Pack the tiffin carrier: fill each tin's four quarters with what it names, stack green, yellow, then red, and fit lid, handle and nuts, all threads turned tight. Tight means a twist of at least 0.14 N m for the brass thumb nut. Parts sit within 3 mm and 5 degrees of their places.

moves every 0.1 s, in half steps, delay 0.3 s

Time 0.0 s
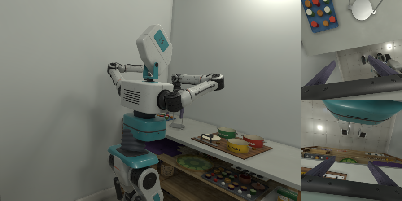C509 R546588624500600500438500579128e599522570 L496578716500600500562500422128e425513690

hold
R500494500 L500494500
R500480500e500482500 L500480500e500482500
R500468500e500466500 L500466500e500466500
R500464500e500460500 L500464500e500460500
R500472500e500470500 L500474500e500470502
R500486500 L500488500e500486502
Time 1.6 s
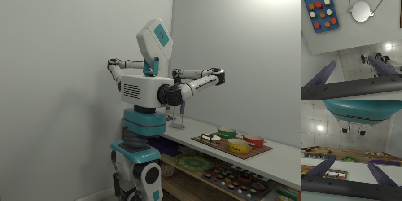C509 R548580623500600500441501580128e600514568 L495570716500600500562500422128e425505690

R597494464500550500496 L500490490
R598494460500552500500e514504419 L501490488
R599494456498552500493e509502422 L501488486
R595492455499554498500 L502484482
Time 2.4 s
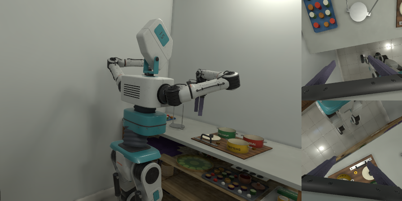C509 R587578608500600500507500600121e608517536 L496565710500600500562500422128e424502689

R585492439499558498493e489506444 L502482482
R584492436500560500500e488508448 L503480480
R582492434500560500493e487508452 L502482482
R577494428499560498500 L502484482
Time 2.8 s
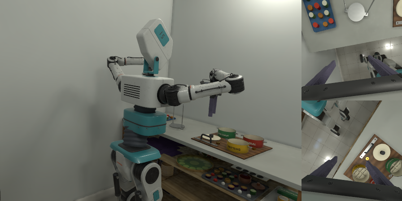C509 R608576596500600500549500587112e608521521 L497561706500600500562500422128e424500687

R574492425499562498491 L503484480
R569492420498564500500 L503482480
R566494417498564500490 L502482482
R562492414499562498500 L502484484
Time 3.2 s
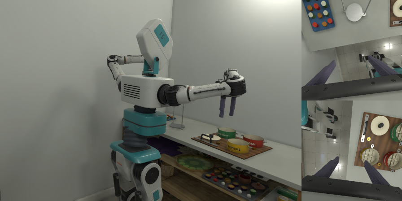C509 R626575581500600501583500556098e605523510 L498557702500600500562500422128e424498685

R558492413500562498489 L501486486
R553492410500564500500 L500490490
R548492407498562500490e484504471 L502492492
R542492412498558500500 L502494492
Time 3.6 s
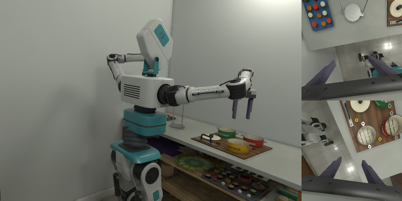C509 R641573562500600500600500509079e602526501 L498553698500600500562500422128e425496684

R535494418498554500495 L500494492
R524496436498540500500 L502494492
R515496456499526498500 L501494494
R508498477499514498500 L501496496
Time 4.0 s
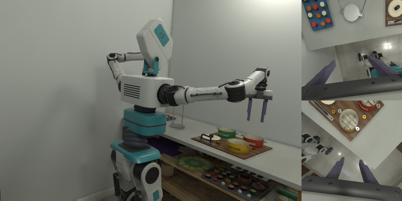C509 R652571542499600501593501462058e598528495 L498551696500600500562500422128e425494683

hold
hold
hold
hold
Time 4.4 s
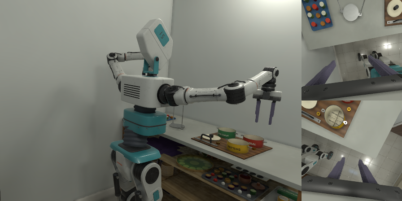C509 R655570532500600500581500442053e596529492 L499550694500600500562500422128e425493682

hold
B500500503
B501500509
B503500516
L500500502 B504500522
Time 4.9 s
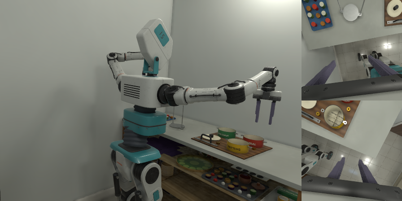C509 R655570532500600500582500442053e597529492 L499550694500600500562500422128e425493682

R501500502 L500500502 B504500529
B505500535
L498500500 B506500540
R500500502 B506500545
